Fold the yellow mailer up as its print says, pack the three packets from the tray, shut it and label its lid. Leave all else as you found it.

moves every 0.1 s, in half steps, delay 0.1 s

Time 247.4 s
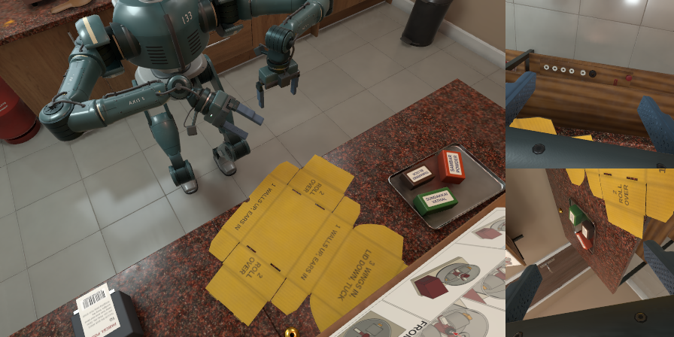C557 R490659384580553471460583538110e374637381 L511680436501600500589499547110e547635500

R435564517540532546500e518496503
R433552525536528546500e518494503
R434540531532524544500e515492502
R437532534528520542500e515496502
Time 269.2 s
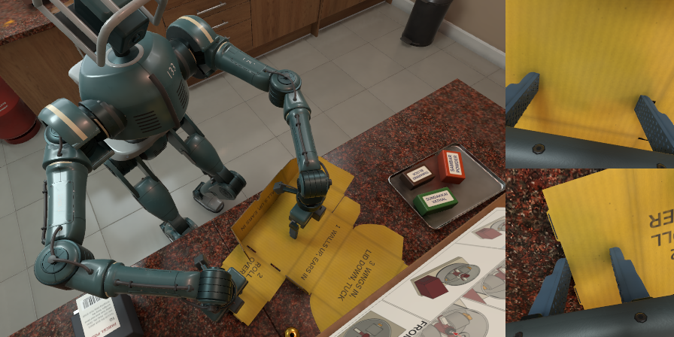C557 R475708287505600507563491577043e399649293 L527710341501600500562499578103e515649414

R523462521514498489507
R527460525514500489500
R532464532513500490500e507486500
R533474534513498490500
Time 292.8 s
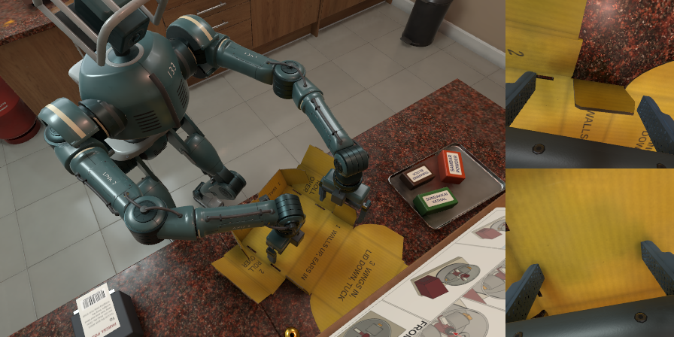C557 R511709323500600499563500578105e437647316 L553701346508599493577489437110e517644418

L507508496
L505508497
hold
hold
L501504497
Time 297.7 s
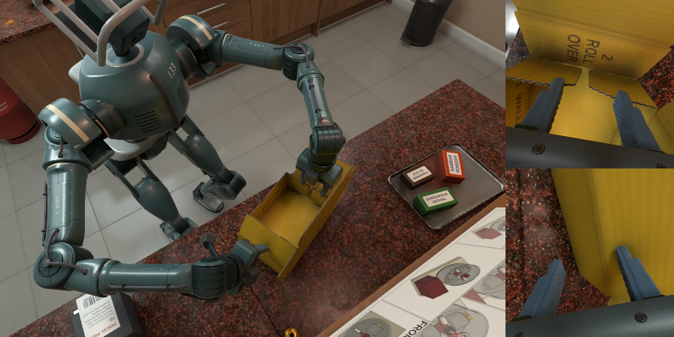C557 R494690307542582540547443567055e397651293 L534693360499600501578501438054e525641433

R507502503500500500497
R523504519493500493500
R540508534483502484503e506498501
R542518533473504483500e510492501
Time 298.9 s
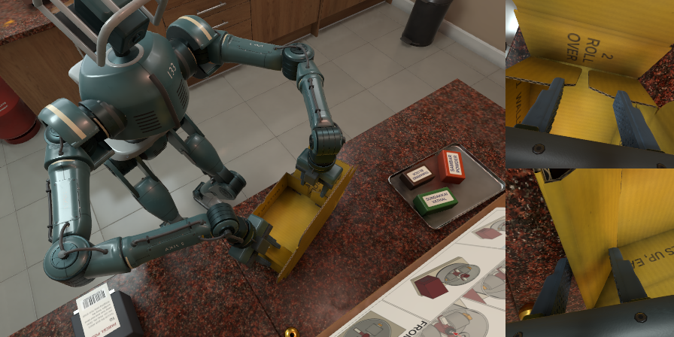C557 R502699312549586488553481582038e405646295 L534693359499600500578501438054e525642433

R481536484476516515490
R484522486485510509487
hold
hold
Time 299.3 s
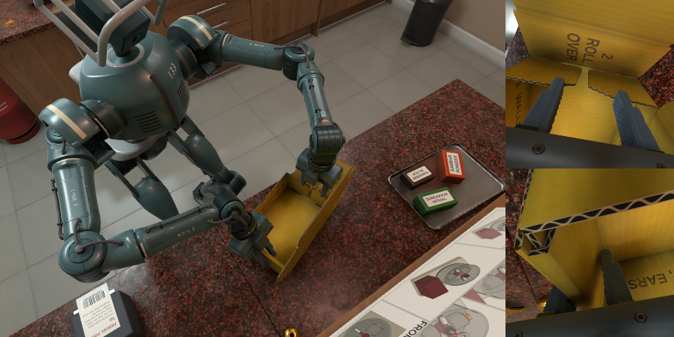C557 R500704310542585469562499579022e410647297 L534694359499600500578500437054e525642434

R495508491500502504490
hold
R495506491499502506491
R496504493499502506492
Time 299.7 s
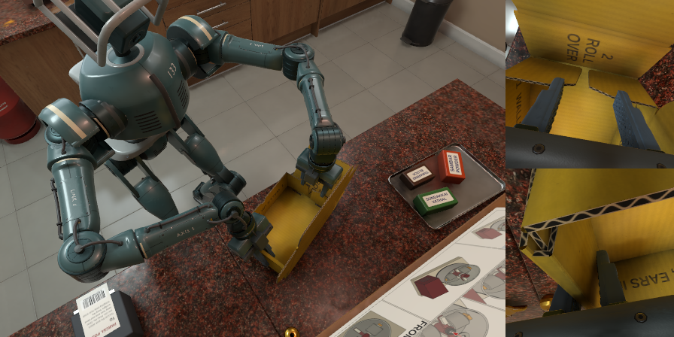C557 R500703310542585468562498578016e410647297 L534693359499600500578501437054e525642433

R497502495498500504494
R498502497499500503495
R498502497499500503495
R501502497501500502495
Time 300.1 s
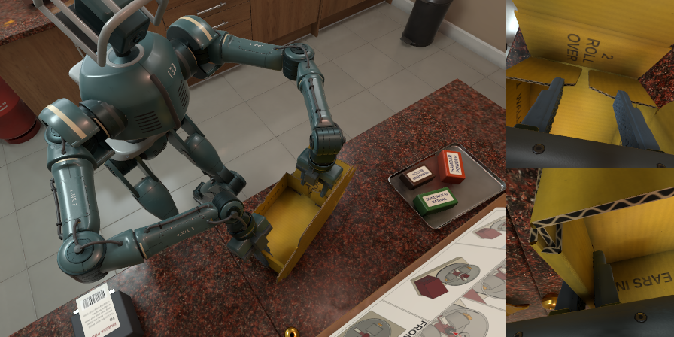C557 R499703309541585467563500578009e410646297 L534693359499600500578501437054e525641433

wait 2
R501514497
R501524497
R500536496
R500548496502500503500e504510502
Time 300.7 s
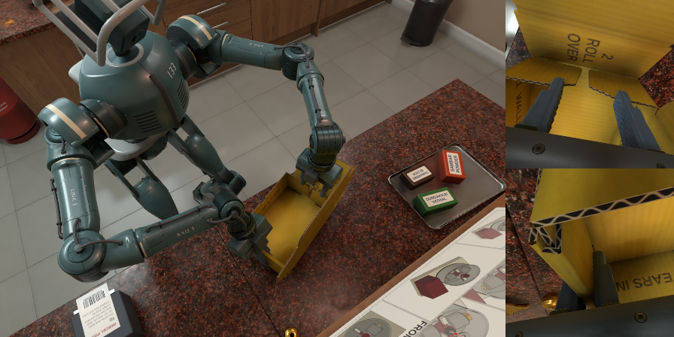C557 R499703309541585467563500578009e410647297 L534693359499600500578501437054e525642433

R500558496e508516505
R501564494
R500554496
R500548496
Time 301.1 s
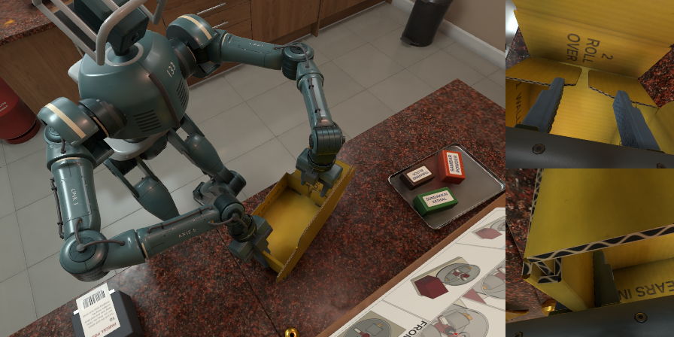C557 R499706309540586468562500578010e410647297 L534694359500600500578500437054e525641433

hold
hold
R500538496 L501490506503496505500
R501528494 L502456511502490508500
R501520494 L503446512501480509496
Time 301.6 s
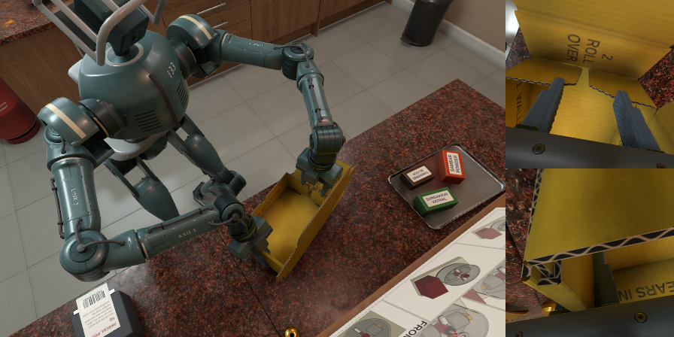C557 R499706309540586468562500578009e410647297 L534693360499600501579502438057e525641434

R501512494 L504458514499470510493
R502510496 L506470517498464513500e506484522
L505474520498464513497
L508476521497464511500
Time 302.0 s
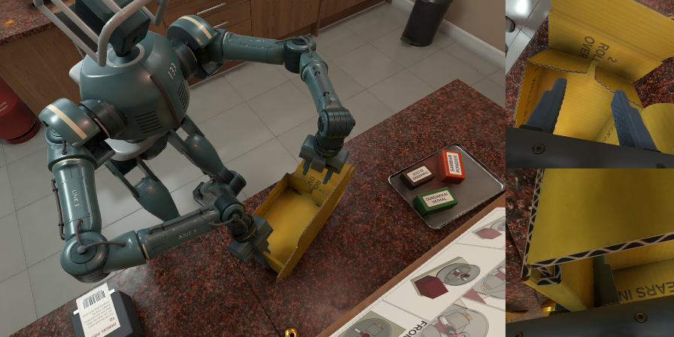C557 R500706309540586468562500578009e410647297 L534683364491600499589507455049e526637438

L514480519496464512497
L520484521496464512500
L524490520497464511496
L528492518497466511500
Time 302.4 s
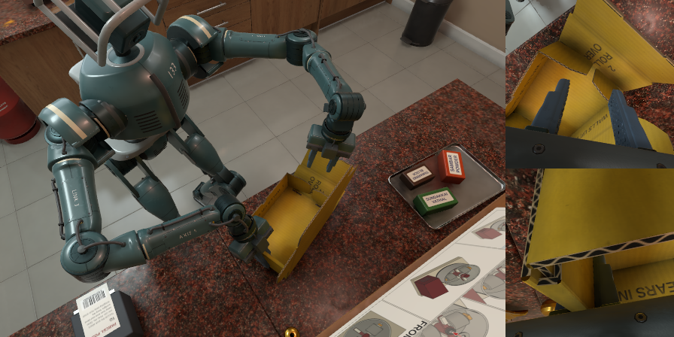C557 R500706309540586468562500578009e410647297 L537678368484598492597514481043e528637444

L530494519497466514497
L530496519497464514500
L531498521497464511497
L531500521497464511500
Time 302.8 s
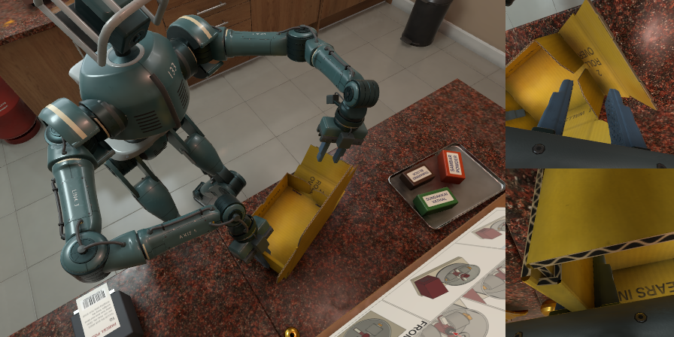C557 R500706309540586468562500578009e410647297 L543676373478596485597523507036e528638449

L530502522497464511496e503498528
L527504521497466511500
L525506522497466511497
L525512522497464511500
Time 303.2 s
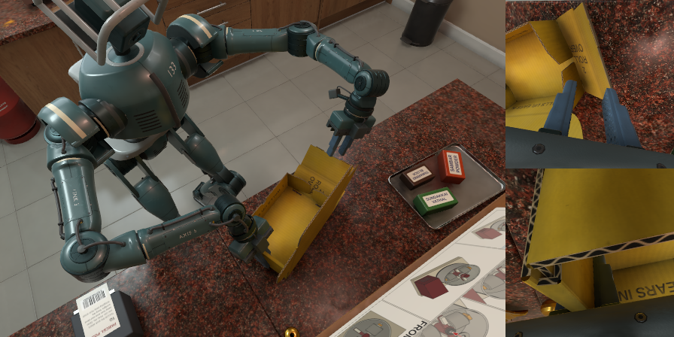C557 R500706309540586468562500578009e410647297 L550676378475594475588532534026e529639458

L524514523497464511497
L523518521496466512500
L521520522496466512497
L517526520497464511500
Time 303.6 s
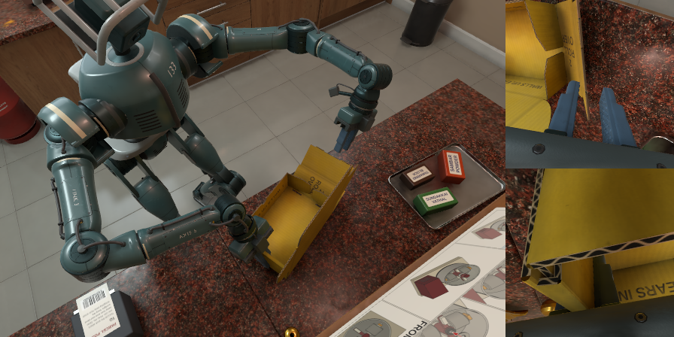C557 R500706309540586468562500578009e410647297 L555679383475591466573541555020e529642465

L513532513496466512500
L502558499487482517500
L490578483479496520509
L475568466484500512500e497536499
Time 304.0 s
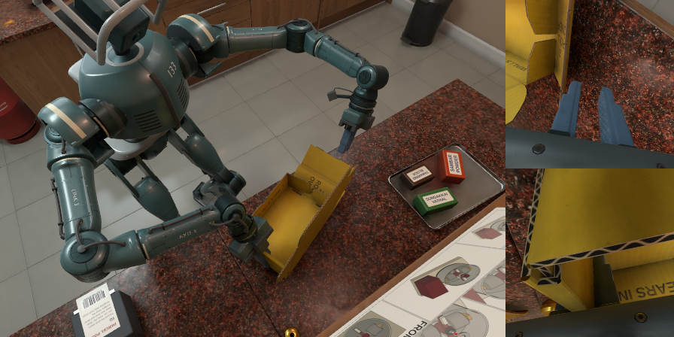C557 R500706309540586468562500578009e410647297 L556686385474587457558549565020e528646470

L464538454493500504516e500516488
L460506450e504500479
L461486451500502500515e502496477
L461478449e504492472
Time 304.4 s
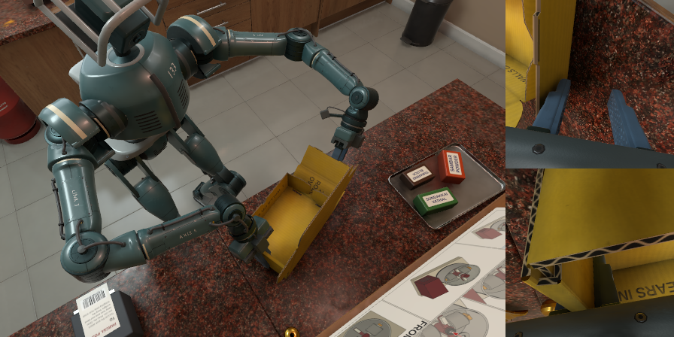C557 R500706309540586468562500578009e410647297 L549696377469581451555557561042e528651468

L458480446500500500505
L458490446
L460498447498500497497
L466504448492500486500
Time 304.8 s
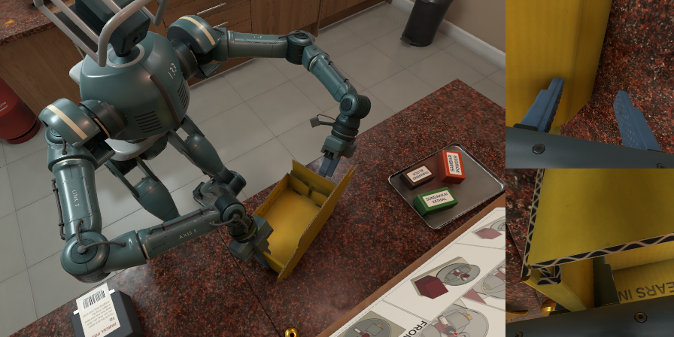C557 R500706309540586468562500578009e410647297 L541692365469581451555557561055e528650461

L471510450488500477508
L477518455491498470500
L485530464496496467500
L494534478502492466500
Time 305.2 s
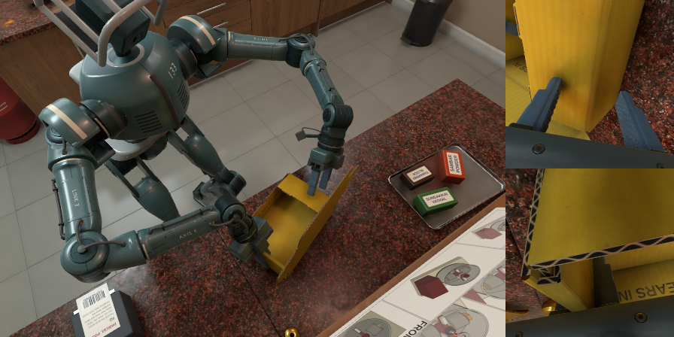C557 R499706309540586467563501578009e410647297 L535693355483582446563552558059e528651458

L501536490509488464491
R500510500 L505534497514488466500
L508532502515486467478
L509530506516484469500
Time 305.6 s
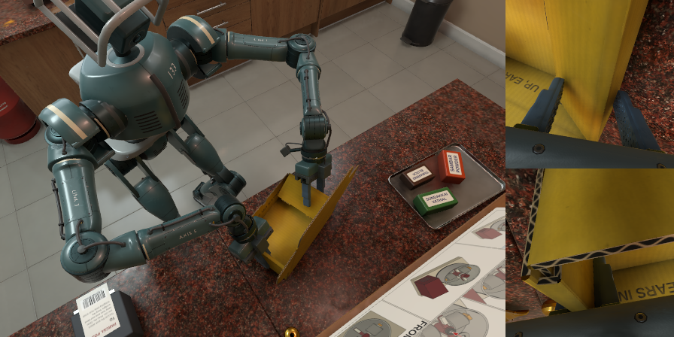C557 R499706309540586467563500578009e410647297 L534699352508586449570531564051e529649455

L507530507515486472490e498488471
L510530517518484475490
L514528527519484477490
L514518522513490487500
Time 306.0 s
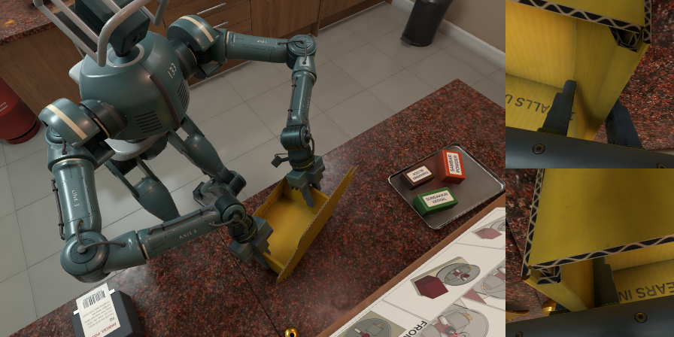C557 R499706309540586468563500578009e410647297 L536704354533586461566509575028e528646449

L513518518510494496489
L512518516
hold
hold
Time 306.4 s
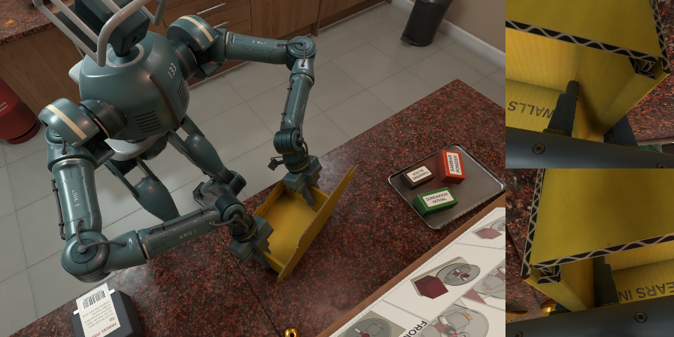C557 R500706309540586468562500578009e410647297 L536704355539585465564503577025e528646447

L512516516507496500490
hold
L513514513
L512512512508498498500
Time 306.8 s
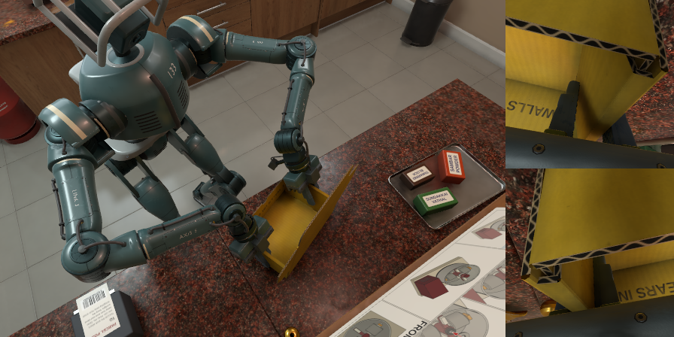C557 R500706309540586468562500578009e411647297 L536704356539585465563503577023e528646448

L512510512
hold
hold
L512510512506498499490
hold
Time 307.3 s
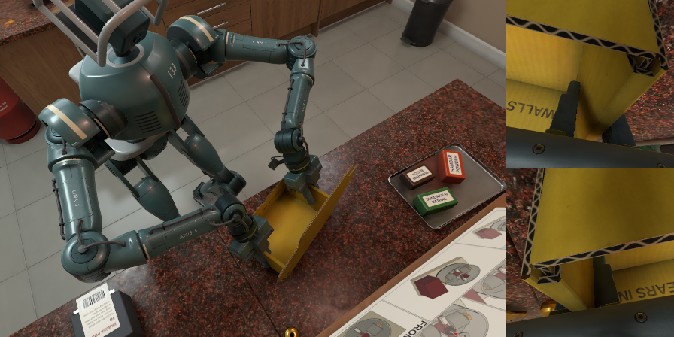C557 R500706309540586468562500578009e410647297 L536704356539585465563503577022e528646448

hold
L509510511506498499490
L509510511506498499490
L509510511505500497490
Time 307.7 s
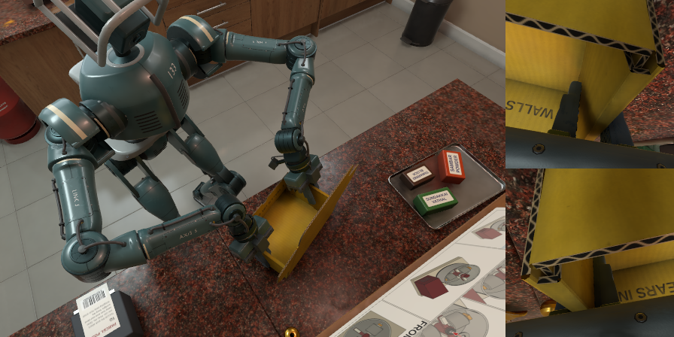C557 R500706309540586468562500578009e410647297 L536704356539586466563503578019e528646448

L508510509505500497491
L508510509506498499491
L508510509506498499491
hold
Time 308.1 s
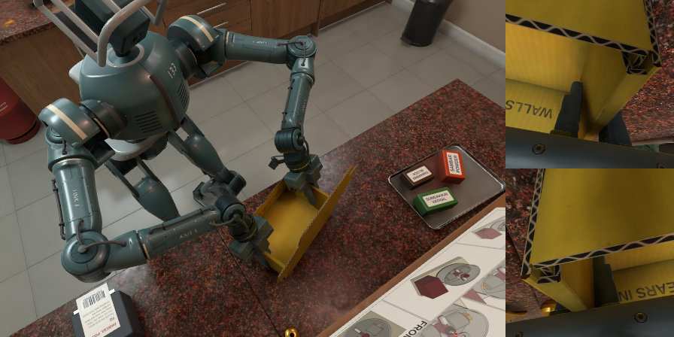C557 R500706309540586468562500578009e410647297 L536704356539585466563502578017e528646448

L507514507
L507522507
L507526507
L507524507
L507518507
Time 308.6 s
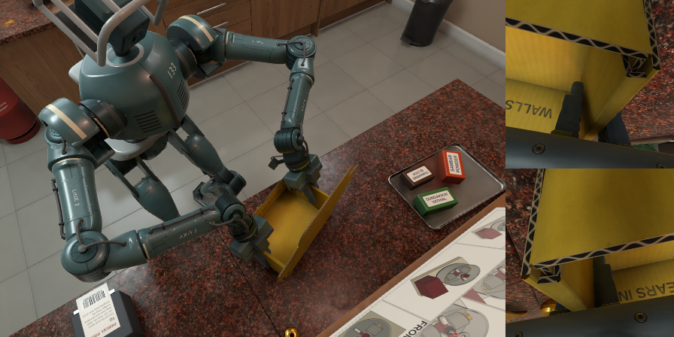C557 R500706309540586468562500578009e411647297 L536704356540585466563502578016e528646448

L507514507
L507512507
hold
hold
hold
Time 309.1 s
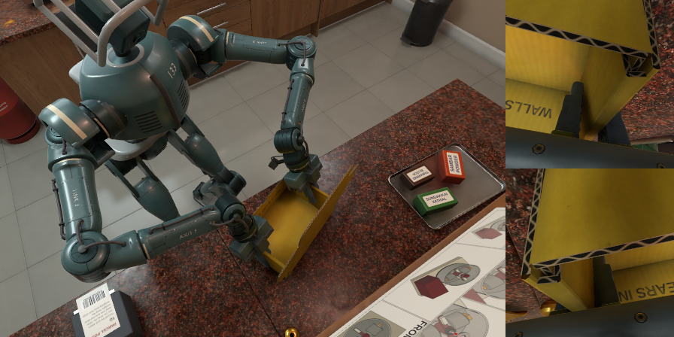C557 R500706309540586468562500578009e410647297 L536704356540585466563502578016e528646448

L507524507
L507534507
L507532507
L507526507
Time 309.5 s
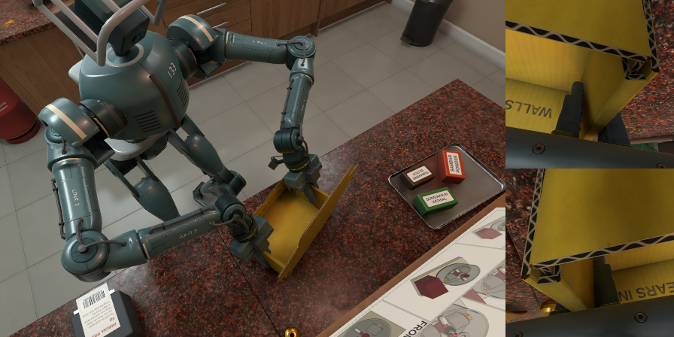C557 R500706309540586468562500578009e411647297 L536704356541585465563502578016e528646448

L507522507
L507516507
L507512507
L507508507
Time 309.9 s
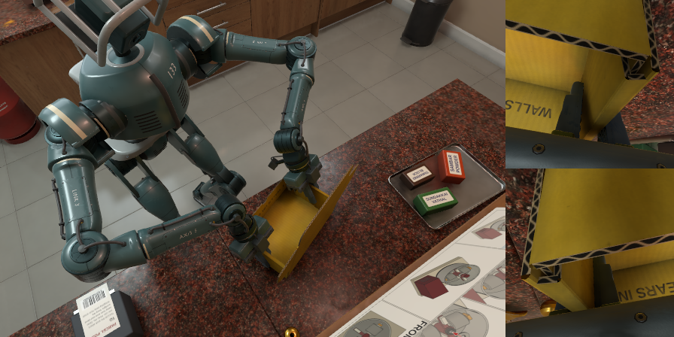C557 R500706309540586468562500578009e410647297 L536704356540585466563502578015e528646448

L506506506
L506506506
L506506506504500500490
hold
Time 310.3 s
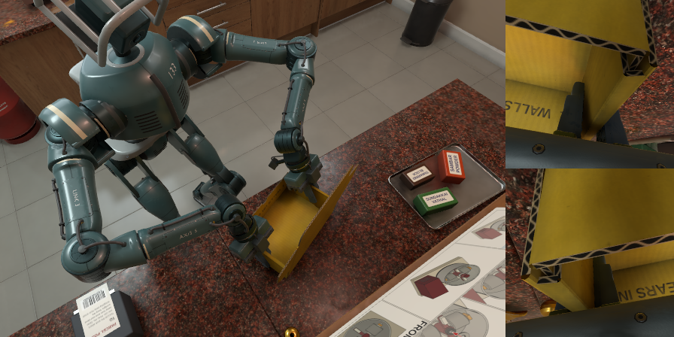C557 R500706309540586468562500578009e410647297 L537704356540585467563501578013e528646448

hold
L504506502503500501495
L504506502503502501495
L504506502503502501495
hold
L504506502501500502500
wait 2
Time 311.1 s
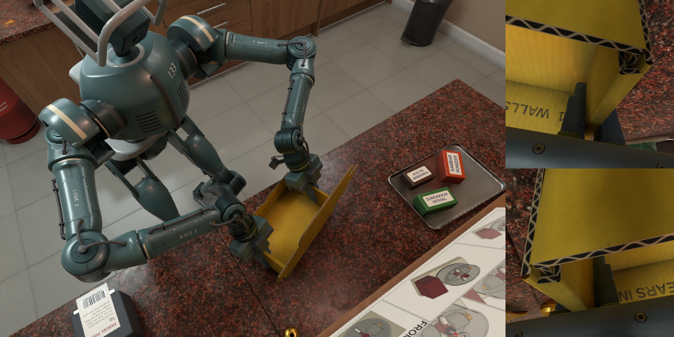C557 R500706309540586468562500578009e410647297 L537704357541585468562500578009e528646447

L504518502
L504528502
L504540502
L504552502e499516503
L502562503
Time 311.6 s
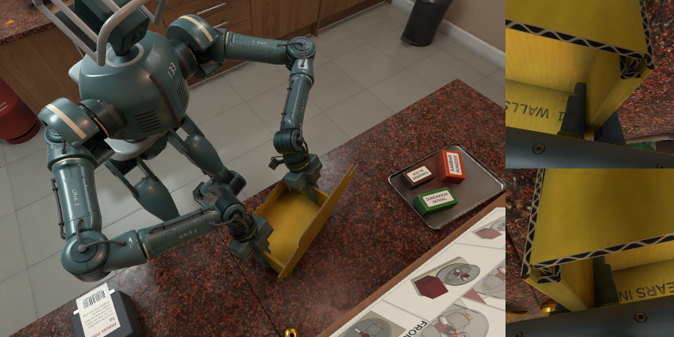C557 R500706309540586468562500578009e411647297 L537705357542585467562500579010e528647447

L502560503
L502552503
hold
hold
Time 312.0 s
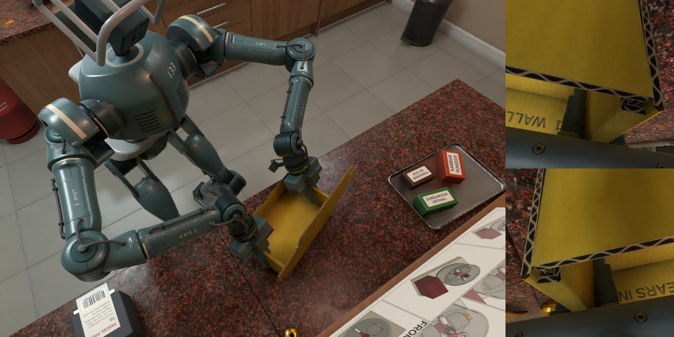C557 R500706309540586468562500578009e411648297 L537707357542585468562500579010e528647447

R501502497 L503522501
R501496497 L502500499501500502500
R501490497 L502490496
R499484498 L503484498
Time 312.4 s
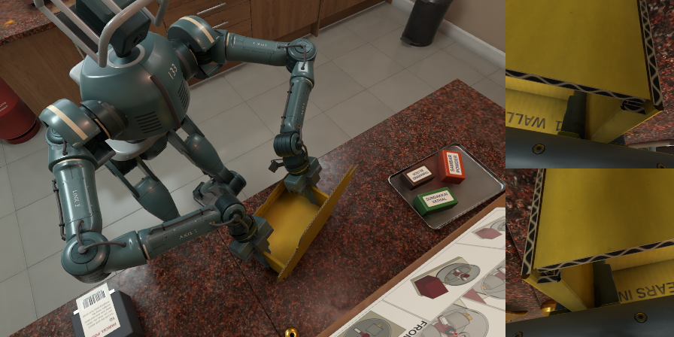C557 R500706309540586468562500578009e410648297 L537707356541585468562500579009e528647447

R501484502 L503484501500498500500
R503488501 L504486502
R504488500500498500500 L503488501500496500500
R505490497 L503488501
